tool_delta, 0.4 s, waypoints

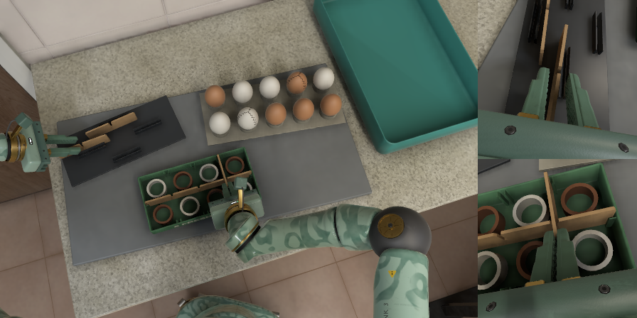R -30 987 268, -21 70 69, 96 0 29, 2. L -414 983 377, 70 65 27, 37 -1 -93, 20. Base. Camera 1044, 0 94 33, 100 0 0

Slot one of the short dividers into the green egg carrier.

R492500506500500500498 L500500500 B500500500
